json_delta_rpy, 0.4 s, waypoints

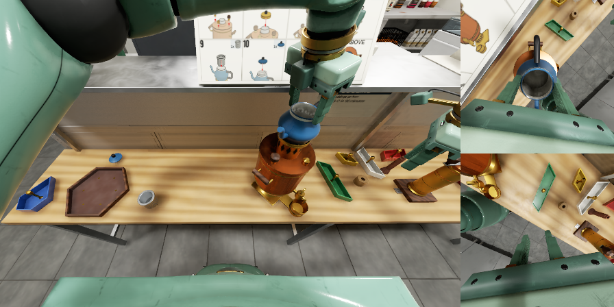R 377 -463 282, -2 -1 -100, 71 -71 -1, 32. L 441 -170 392, 10 -19 -98, -89 -46 0, 64. Base. Head 0 52. Camera 147 -1 601, 62 0 -78, 0 -100 0

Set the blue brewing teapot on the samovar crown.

{"right": {"position": {"x": 0.3, "y": 0.0, "z": 0.0}}, "left": {"position": {"x": 0.4, "y": -0.2, "z": -2.5}, "rotation": {"roll": -0.1, "pitch": 0.0, "yaw": -0.2}, "grip": 0.72}}
